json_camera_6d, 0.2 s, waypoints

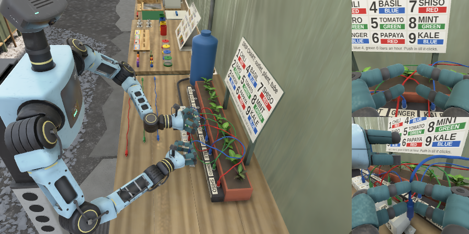R 69 127 1105, 70 -45 55, 71 44 -55, 0, tips 19 -6 108, 19 7 109, -19 12 108, -19 -12 108. L 111 10 1147, 99 -7 15, 16 64 -75, 16, tips 19 16 109, 19 -16 109, -19 -17 109, -19 16 109. Base. Camera 926, 3 -77 -63
{"right": {"position": [0.069, 0.127, 1.105], "rotation": [0.002, -0.778, -0.628, 0.711, 0.443, -0.546], "gripper": 0.000, "thumb": [0.019, -0.006, 0.108], "index": [0.019, 0.007, 0.109], "middle": [-0.019, 0.012, 0.108], "ring": [-0.019, -0.012, 0.108]}, "left": {"position": [0.111, 0.010, 1.147], "rotation": [0.039, -0.767, -0.640, 0.157, 0.638, -0.754], "gripper": 0.016, "thumb": [0.019, 0.016, 0.109], "index": [0.019, -0.016, 0.109], "middle": [-0.019, -0.017, 0.109], "ring": [-0.019, 0.016, 0.109]}, "base": [0.000, 0.000, 0.000]}

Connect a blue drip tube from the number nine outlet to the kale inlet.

{"right": {"position": [0.076, 0.113, 1.150], "rotation": [0.007, -0.781, -0.625, 0.711, 0.443, -0.546], "gripper": 0.000, "thumb": [0.019, -0.001, 0.106], "index": [0.019, 0.000, 0.104], "middle": [-0.019, 0.004, 0.104], "ring": [-0.019, -0.005, 0.103]}, "left": {"position": [0.070, -0.042, 1.184], "rotation": [0.032, -0.770, -0.637, 0.149, 0.634, -0.759], "gripper": 0.016, "thumb": [0.019, 0.016, 0.109], "index": [0.019, -0.016, 0.108], "middle": [-0.019, -0.017, 0.109], "ring": [-0.019, 0.016, 0.109]}, "base": [0.000, 0.000, 0.000]}
